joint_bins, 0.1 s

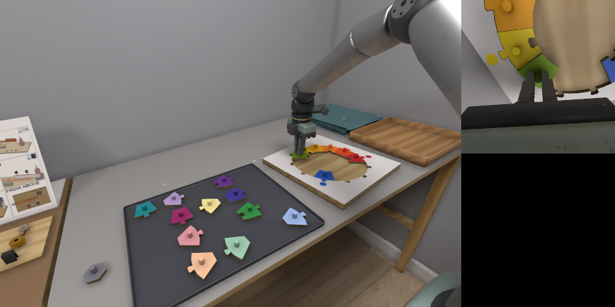R joints 33 52 20 78 -20 54 -87, 621 -220 44, 0 0 -100, -98 18 0, 11. Torso joints 496. Base. Camera 95 323 437, 79 -39 -47, -47 -88 -7

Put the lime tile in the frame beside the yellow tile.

128 129 128 128 128 127 128 0 128 128 128 128
